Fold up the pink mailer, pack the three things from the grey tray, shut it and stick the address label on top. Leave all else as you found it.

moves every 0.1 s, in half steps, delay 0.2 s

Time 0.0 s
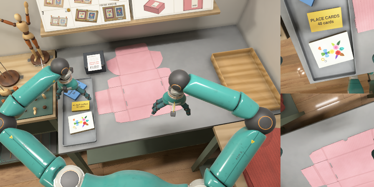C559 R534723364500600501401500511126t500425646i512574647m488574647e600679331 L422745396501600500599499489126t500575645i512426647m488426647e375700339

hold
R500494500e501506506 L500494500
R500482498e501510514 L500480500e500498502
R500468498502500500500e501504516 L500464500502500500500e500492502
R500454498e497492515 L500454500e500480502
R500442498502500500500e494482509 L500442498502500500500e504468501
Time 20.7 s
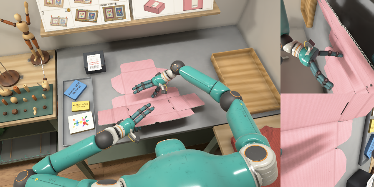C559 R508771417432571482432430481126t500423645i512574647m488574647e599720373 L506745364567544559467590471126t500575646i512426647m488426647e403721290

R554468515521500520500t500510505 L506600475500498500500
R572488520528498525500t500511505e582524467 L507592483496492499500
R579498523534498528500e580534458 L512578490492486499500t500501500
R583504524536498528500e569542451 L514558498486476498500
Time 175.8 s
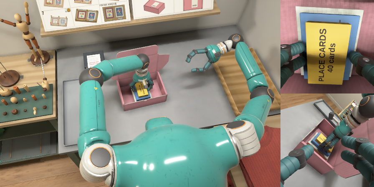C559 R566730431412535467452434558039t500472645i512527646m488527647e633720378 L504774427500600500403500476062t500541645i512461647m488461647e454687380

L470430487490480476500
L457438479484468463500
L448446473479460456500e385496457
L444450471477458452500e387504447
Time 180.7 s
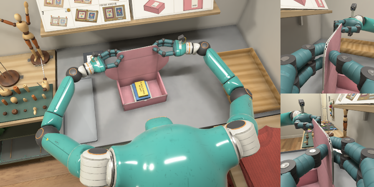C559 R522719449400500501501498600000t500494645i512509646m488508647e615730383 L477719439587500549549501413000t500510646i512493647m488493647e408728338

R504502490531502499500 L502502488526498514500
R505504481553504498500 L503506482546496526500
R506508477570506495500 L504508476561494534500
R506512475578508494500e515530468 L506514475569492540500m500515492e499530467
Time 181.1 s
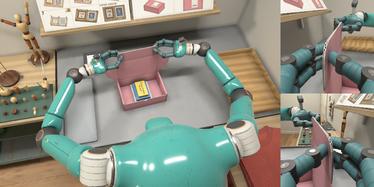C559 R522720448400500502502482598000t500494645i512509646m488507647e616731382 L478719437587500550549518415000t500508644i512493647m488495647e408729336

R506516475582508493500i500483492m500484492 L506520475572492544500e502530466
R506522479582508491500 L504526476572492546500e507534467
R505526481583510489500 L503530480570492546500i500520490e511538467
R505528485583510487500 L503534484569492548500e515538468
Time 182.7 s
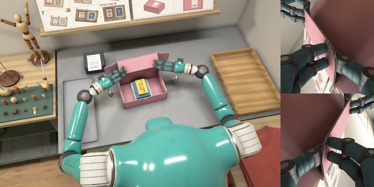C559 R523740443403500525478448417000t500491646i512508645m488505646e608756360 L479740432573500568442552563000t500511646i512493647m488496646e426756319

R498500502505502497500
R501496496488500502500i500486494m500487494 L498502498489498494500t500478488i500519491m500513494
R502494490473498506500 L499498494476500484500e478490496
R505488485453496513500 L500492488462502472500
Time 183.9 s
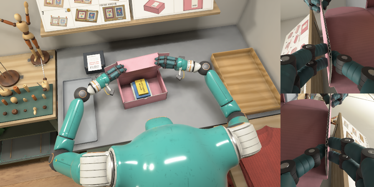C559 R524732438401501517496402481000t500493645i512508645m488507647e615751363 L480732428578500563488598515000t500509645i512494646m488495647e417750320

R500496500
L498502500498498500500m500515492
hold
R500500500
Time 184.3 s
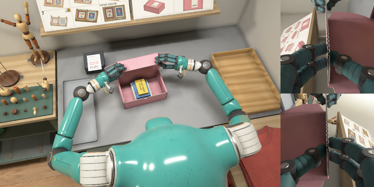C559 R524731438401500516499400494000t500493645i512508645m488507647e616749364 L480731428579499562496600506000t500509645i512494646m488495647e416748321

Rt500517491i500491496m500488494 Lt500485492i500512495m500511494
Rt500506497i500497499m500496498 Lt500495498i500504499m500504499
Rt500499500i500501500m500501500 Lt500501500i500499500m500499500
Rt500498500i500502500m500502500 Lt500502500i500498500m500498500
Rt500497500i500503500m500503500 L500502500t500503499i500497499m500497499
Rt500497500i500504500m500504500 Lt500504499i500497499m500497499
Rt500487500i500513501m500512500 Lt500512500i500488499m500485499
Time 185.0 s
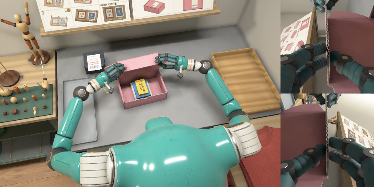C559 R525731438401500516499400493001t500491646i512509645m488508647e616750364 L480731428578500562496600505001t500511645i512491647m488493648e416748320

Rt500478499i500518501m500518500 Lt500517501i500479499m500478499
Rt500484500i500513501 Lt500513501i500483500m500483500
Rt500493499 Li500492500m500492500
Li500499501
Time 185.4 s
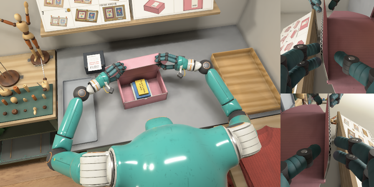C559 R524731438401500516499400493025t500478646i512521646m488519647e616750364 L480731428578500562496600505025t500522645i512480646m488480646e415748320

Rt500501500
hold
hold
R502500500
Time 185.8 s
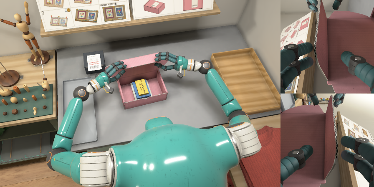C559 R524731438401500516499400493039t500471645i512527647m488528647e616750364 L480731428578500562496600505039t500529646i512472647m488472646e415748320

R508500499 L495500495
R517500497 L487500490
R527500494498502500500 L476500484498500500500
R537500496492502497500 L469500481492500499500
R540500504479504493500 L462500484476496498500
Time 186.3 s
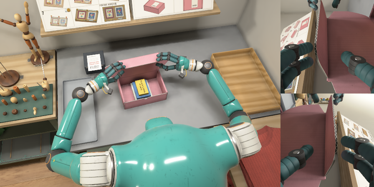C559 R527731438401500516499400493039t500471645i512527647m488528647e617750364 L478731426578500562496600505039t500529646i512472647m488472646e415748319

R539498512464506486500 L461498494460492498500
R533498520449508479500 L461498504446490495500e432412509
R528500525437510476500 L462500510434490493500
R530500529431512475500 L459500514428488494500
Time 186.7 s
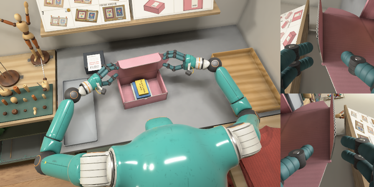C559 R535731439403512519491401514039t500471645i512527647m488528647e625745363 L470731423576512564498599483039t500529646i512472647m488472646e407741315

R530500529431514475500 L459500514426486494500
R527498531432514473500e507414556 L461500516426486494500
R521500532432512473500e488418561 L467500519426488494500
R515502533431512475500 L472502522426488494500
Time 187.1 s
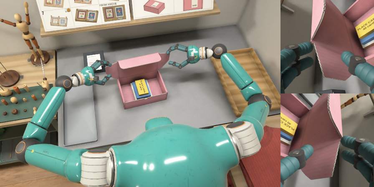C559 R542731445410540515476424560039t500471645i512527647m488528647e633728373 L461731426572540556508576436039t500529646i512472647m488472646e396720321

R509502534431512475500 L475502526428486494500
R505502531435512475500 L482504525432486495500
R503502529443512477500 L484502524438488496500
R503504521457508481500 L489502518452492496500
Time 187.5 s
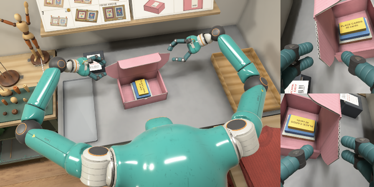C559 R545732452420561496472469591039t500471645i512527647m488528647e626712387 L455732430571561535519531407039t500529646i512472647m488472646e397708335

R502502514472504487500 L492502511470496499500
R501502506487502494500 L497502504486498500500
hold
hold
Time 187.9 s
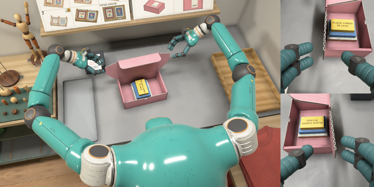C559 R545733456428567481475500597039t500471645i512527647m488528647e612704396 L453733433572567518524500403039t500529646i512472647m488472646e404704348

hold
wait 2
R500500502
L498502502
R500500502
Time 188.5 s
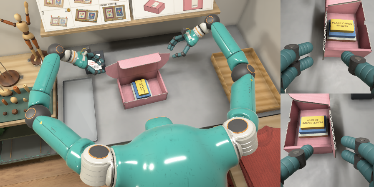C559 R545733456428567481475500597039t500471645i512527647m488528647e611703396 L453733433572567518525500403039t500529646i512472647m488472646e404703348

hold
hold
hold
R498504502t500505500i500495500m500494499 L504504501t500495500i500505500m500505500
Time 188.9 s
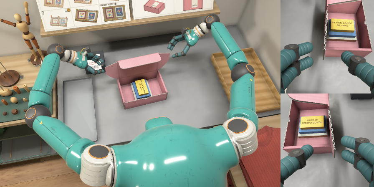C559 R545733456428567481475500597039t500471645i512527647m488528647e610703396 L453733433572567518525500403039t500529646i512472647m488472646e405703348

R493508503502500500500 L510508502502500500500
R487514506504500501500t500505500i500495500m500494500 L515516505t500495500i500505500
R483518505504500501500t500505500i500495500m500495500 L521522507504500501500t500495500i500505500m500505500
R479522505504500501500t500505500i500495500m500495500 L525526508t500495500i500505500
R478522500t500505500i500495500m500495500 L527526506504500501500t500495500i500506500m500504500
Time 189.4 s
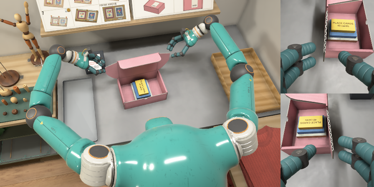C559 R544734457428567482475498597030t500476645i512523647m488523646e609704397 L455735434572567519525501403030t500524646i512476647m488476646e405705349

R476522498t500505500i500495500m500495500 L527524506t500495500i500506500m500505500e507506505
R478518496t500505500i500495500m500495500 L525524506t500495500i500506500
R486514498t500505500i500495500m500495500 L519516505t500495500i500506500m500505500
R490512496t500505500i500495500m500495500 L512512504t500495500i500506500m500505500
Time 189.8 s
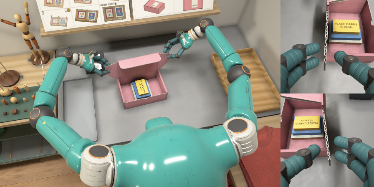C559 R539739457428567483475497597018t500482645i512517647m488517647e607706397 L460741436572567521525503403019t500518646i512483647m488481646e407707350

Rt500505500i500495500m500495500 L504506503t500495500i500506500m500505500
Rt500505500i500495500m500495500 Lt500495500i500506500m500505500
Rt500505500i500495500m500495500 Lt500495500i500506500m500505500
Rt500505500i500495500m500495500 Lt500495500i500501499m500505500
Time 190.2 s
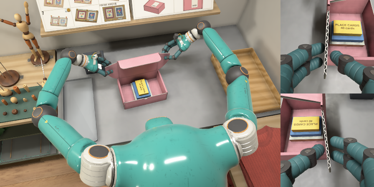C559 R537742456428567483475497597006t500488645i512511647m488511647e606708397 L463743437572567521525503403006t500512646i512490647m488487646e408708351

Rt500503499i500498499m500497499 Lt500500499m500505500
R500500500500504502500t500510495i500493496m500492496 L500500498500496500500t500498499i500504499m500501500
R499502494500520502500t500516491i500488494m500487493 L503500492500480500500t500491496i500510497m500505497
R501500484500536500500t500518489i500487493m500485492 L507502485500464500500t500484493i500514495m500510495
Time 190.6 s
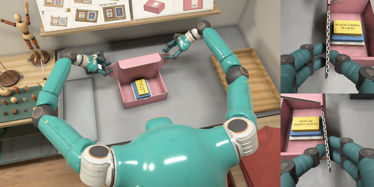C559 R537741456428567483475497597000t500491646i512508647m488509647e606708397 L463743437572567521525503403001t500509646i512491647m488491647e408708351

R502500478500544500500t500518490i500487494m500484493e582516457 L509502479500456500500t500480489i500517492m500514493
R502500478500544502500t500517491e574508457 L509502479500456498500t500481490m500515493
R497500479499544504500m500483492e563502462 L511502482500456498500t500482490
R493500479497544504500e552498468 L515502484500456498500
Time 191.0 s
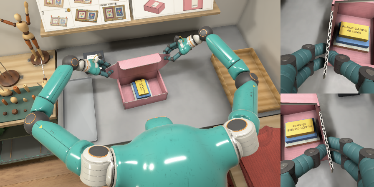C559 R537742454426567500497496600000t500493645i512506646m488509647e619711390 L464743435565567537546503411000t500507645i512493647m488491646e402708342

R491500478498544502500 L517502484500456498500
R489502478500544502500 L519500485500456498500
R485502479500544502500 L520500487500456498500
R483502481498544502500 L524500492500456498500t500483491m500517492
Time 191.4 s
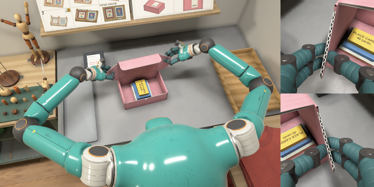C559 R537742451429566525530497595000t500493645i512506646m488509647e631711383 L466744431550566556573504431000t500506645i512493647m488491647e396704335

R481502483497544504500 L523500494500454498500
R479502482498544502500 L525500496500454498500
R473502481500540502500 L531500499500458498500
R468502483500536502500 L536498500502464498500
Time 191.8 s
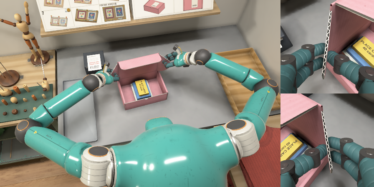C559 R535742447440565547560498580000t500493644i512507646m488508646e634710381 L469744429530565570591503459000t500506645i512492647m488491646e398708336

R467506480504532503500 L540502501506472499500
R469510477510526502500i500483493m500487494 L538504500510482500500i500520491m500513494e540534529
R480516472516514503500 L530512491516492503500i500520491
R489522468519504505500 L523516483520502503500e515548482
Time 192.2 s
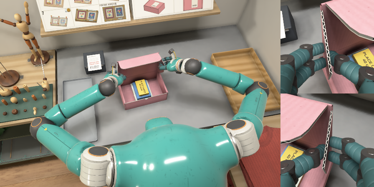C559 R531742443454563562580498560000t500493645i512510647m488506645e627718383 L475744428510563577599502485000t500507645i512490648m488494645e406718343

R491526466519500505500 L522520479521506506500e514562466
R491528466520500503500 L522524479521506506500e512558463
R493532468522498504500 L519528481521506506500e513560456
R493538468522498504500 L517532481523508506500e515566446
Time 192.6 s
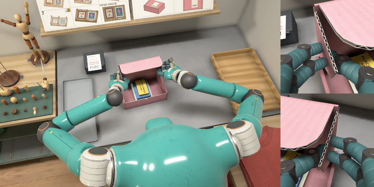C559 R530744438458551575585494552000t500493645i512512647m488506646e626728378 L478746425505552585599506490000t500507645i512487648m488494645e410728340

R493540468522498502500 L515536480523508506500e514560441
R493542470524498502500 L515538482523508506500e516556438
R494544475524498504500e497558431 L512540486523508506500e521556431
R496546477524498504500e489566417 L510542489523506506500e528556426
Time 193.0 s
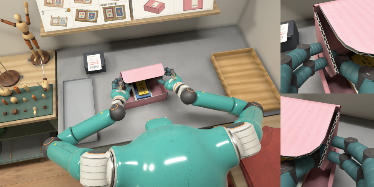C559 R531749432458535584587488548000t500493645i512513647m488506646e628739368 L479751420504535594599513491000t500507645i512487647m488494646e412741328

R497546481524498502500e482566410 L508544489523506506500e535554425
R497544483522498500500e476558411 L506542489521506506500e536546427
R495532491512498498500e483536444 L507532495512506504500e524528455
Re490512484
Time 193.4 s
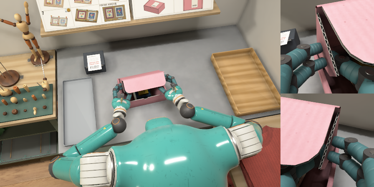C559 R532756427458515589588482544000t500493645i512513647m488506646e627752350 L480758416505516599598518492000t500506645i512487647m488493646e418753311

R492508501498498498500 L505510505
hold
hold
Rt500513493i500485495m500490496
